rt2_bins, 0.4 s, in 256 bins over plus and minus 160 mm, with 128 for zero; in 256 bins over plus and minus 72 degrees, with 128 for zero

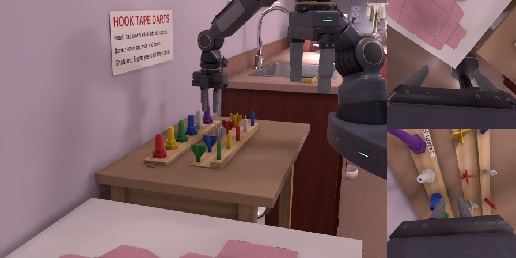R 461 -419 942, 0 -1 -100, -78 63 -1, 30. L 430 270 1139, 0 0 -100, 0 -100 0, 110. Camera 780 1034 1266, -17 -95 -26, -98 18 0

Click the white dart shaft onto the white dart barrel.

0 55 144 127 129 128 208 185 128 128 128 128 128 128 0
